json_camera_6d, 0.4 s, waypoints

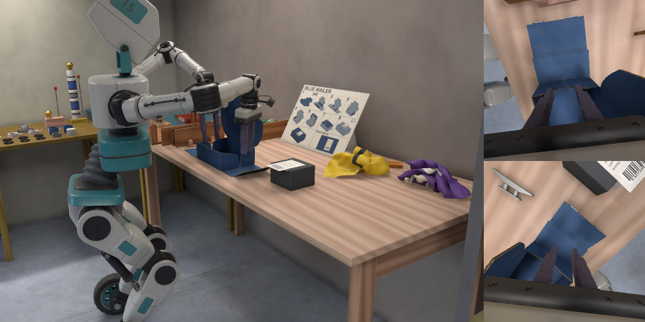R 18 -45 1683, -5 93 36, -50 29 -82, 32. L -135 -102 1930, 8 97 22, 86 -18 48, 48. Base. Camera 536, -2 -96 -29
{"right": {"position": [0.018, -0.045, 1.683], "rotation": [0.867, 0.216, -0.448, -0.496, 0.293, -0.817], "gripper": 0.032}, "left": {"position": [-0.135, -0.102, 1.930], "rotation": [-0.508, -0.148, 0.849, 0.858, -0.179, 0.482], "gripper": 0.048}, "base": [0.000, 0.000, 0.000]}

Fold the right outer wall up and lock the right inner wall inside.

{"right": {"position": [0.059, -0.018, 1.629], "rotation": [0.980, -0.058, 0.189, 0.198, 0.298, -0.934], "gripper": 0.000}, "left": {"position": [-0.135, -0.092, 1.933], "rotation": [-0.508, -0.151, 0.848, 0.859, -0.169, 0.484], "gripper": 0.048}, "base": [0.000, 0.000, 0.000]}
